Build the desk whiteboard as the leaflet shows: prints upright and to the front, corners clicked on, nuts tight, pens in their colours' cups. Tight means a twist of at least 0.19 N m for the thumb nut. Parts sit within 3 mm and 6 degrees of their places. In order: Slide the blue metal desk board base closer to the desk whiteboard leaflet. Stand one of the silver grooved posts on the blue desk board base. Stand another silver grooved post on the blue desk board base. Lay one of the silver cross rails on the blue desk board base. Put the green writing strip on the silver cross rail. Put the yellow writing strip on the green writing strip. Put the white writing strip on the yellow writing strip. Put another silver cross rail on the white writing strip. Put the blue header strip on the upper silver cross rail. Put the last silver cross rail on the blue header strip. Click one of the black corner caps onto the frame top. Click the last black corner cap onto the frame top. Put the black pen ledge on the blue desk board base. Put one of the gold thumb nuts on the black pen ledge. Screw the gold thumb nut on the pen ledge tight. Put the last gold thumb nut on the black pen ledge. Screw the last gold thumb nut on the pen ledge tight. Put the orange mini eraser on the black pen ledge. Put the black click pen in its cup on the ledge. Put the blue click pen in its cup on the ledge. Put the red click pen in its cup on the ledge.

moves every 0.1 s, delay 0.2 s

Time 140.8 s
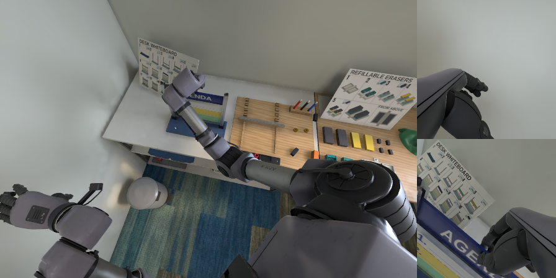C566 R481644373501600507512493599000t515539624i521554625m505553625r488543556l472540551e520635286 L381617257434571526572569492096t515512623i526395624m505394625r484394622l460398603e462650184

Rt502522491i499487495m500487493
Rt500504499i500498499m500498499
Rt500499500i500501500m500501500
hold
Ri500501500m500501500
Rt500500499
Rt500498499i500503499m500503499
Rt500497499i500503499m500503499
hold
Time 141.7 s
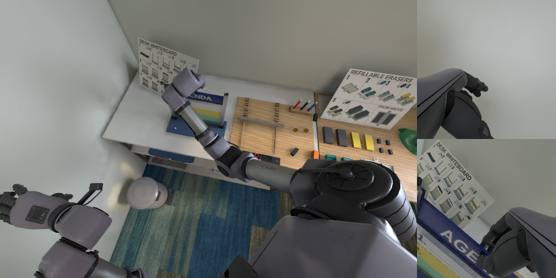C566 R481644373501600507512493599005t515537624i521557625m505555625r488543556l472540551e520635287 L381617257434571526572569492096t515512623i526395624m505394625r484394622l460398603e462650184

Rt500499501i500501501m500502501r500499503l500499503
R500497500t500497501i500502501m500504501r500499505l500499504
R500490500m500504500r500499505l500499504
R501482501498499499500t500497501i500503500m500504500r500499505l500499505
R504479504495498497500r500499505
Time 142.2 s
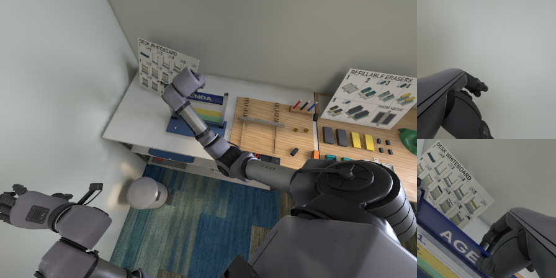C566 R481642373501600507511493599013t515533624i522561625m505561625r488542560l473539554e519634287 L381617257434571526572569492096t515512623i526395624m505394625r484394622l460398603e462650184

R509477509492495495500t500498500i500503500m500502500r500499504l500499504
R519477515488490493500r500499503l500499502
R527479520488488493500m500501500
R532485521492489495500t500499500m500501500
R534496517499491498500t500499500i500501500m500501500
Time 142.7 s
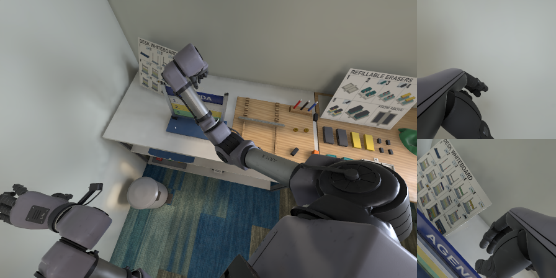C566 R489631378511599492499508600019t515530624i522564625m505564625r489540566l473538559e521626302 L381617257434571526572569492096t515512623i526395624m505394625r484394622l460398603e462650184

R540506515506493500500
R546514513511495501500t500499500i500501500m500501500
R553520509514496500500t500499500
R558524503516497499500t500499500i500501500m500501500
R558525494516496497500t500499500
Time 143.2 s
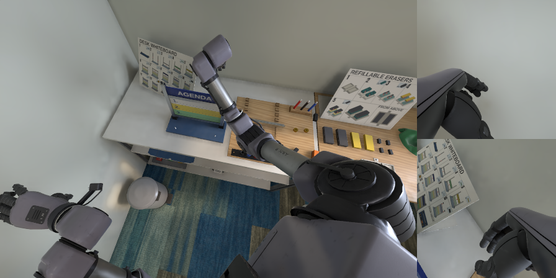C566 R512634387513599505487497599021t515529624i522565625m505565625r489540566l473538559e547633306 L380617257434571526572569492096t515512623i526395624m505394625r484394622l460398603e462650184

R555526487514495496500t500499500i500501500m500501500
R552530480510494496500t500499500
R547532476506495497500t500499500i500501500m500501500
R540533476502497497500t500499500
R533532481499499498500t500499500i500501500m500501500
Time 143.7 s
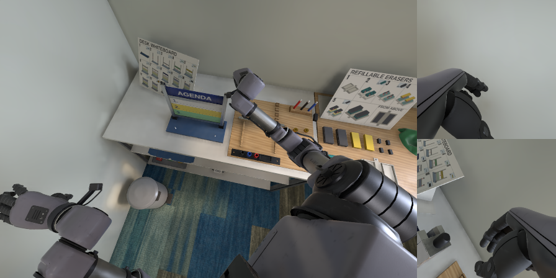C566 R540649380518594528477476594024t515528624i522566625m505566625r489540566l473538559e598633293 L381618257435571526572569491096t515512623i526395624m505394625r484394622l460398603e461650184

R528530487497502500500
R528530493495505501500t500499500i500501500m500501500
R534537496494510503500
R539543499493515505500t500498500i500501500m500501500
R540547502493518508500
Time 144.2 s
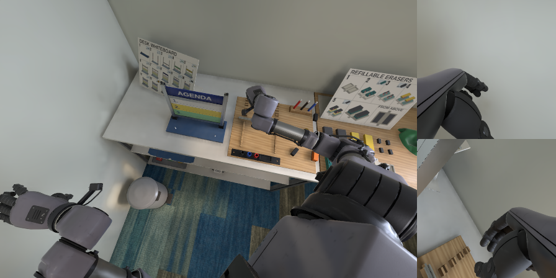C566 R557667374519596522484481597026t515527624i522568625m505567625r489540566l473538559e618620289 L381617257434571526572569492096t515512623i526395624m505394625r484394622l460398603e462650184

R537549503493519510500i500501500m500501500
R532547500494517511500m500501500
R527543496495512510500i500501500m500501500
R524537494496506508500
R517530494498501505500
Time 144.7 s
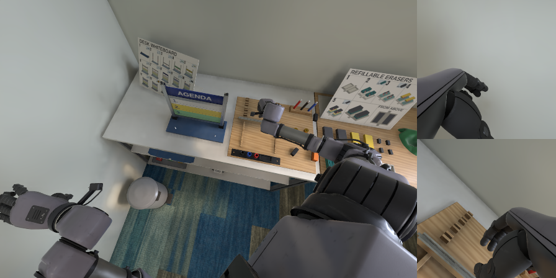C566 R574690373507600506514493599029t515525624i522569625m505569625r489540566l473538559e619621285 L381617257434571526572569492096t515512623i526395624m505394625r484394622l460398603e462650184

R509529496499500503500
R502528498
R499521500
R500513501
hold
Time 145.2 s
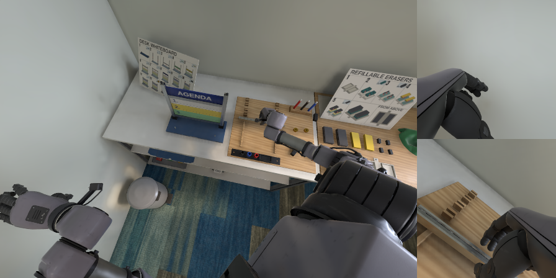C566 R580707371500600503517497599029t515525624i522569626m505569625r489540566l473538559e614628279 L381617257434571526572569492096t515512623i526395624m505394625r484394622l460398603e462650184

hold
hold
R500500500t500502500i500497500m500497500
Rt500505500i499494500m500495500
Rm500495500
Rt500504500i499494500m500495500
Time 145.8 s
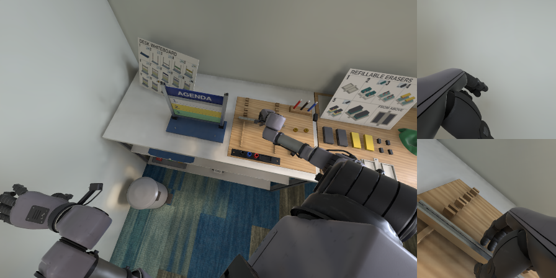C566 R580708371500600503517497599028t515525624i522569626m505569625r489540566l473538559e613630279 L381617257434571526572569492096t515512623i526395624m505394625r484394622l460398603e462650184

Rt500504500i499494500m500495500
Ri499494500m500495500
Rt500504500i500499499m500495499
Rt500499500i500500499m500494500
R500495500t501505499i500495499m500498499
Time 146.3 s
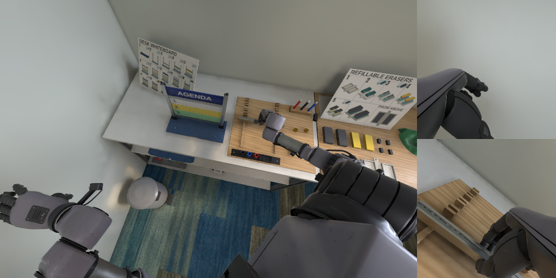C566 R580708371500600503517497599014t515531624i522560626m505560626r489540566l473538559e613630279 L381617257434571526572569492096t515512623i526395624m505394625r484394622l460398603e462650184

R500484500t502520492i499487496m500491495r500500498l500500498
R498472501t504535484i498481493m500486491r500500497
R495464503499502500500t505539480i498479491m500483490l500500497
R488457505498503501500r500500497
R479452507497504501500t506537481i498478490r500500497l500500498
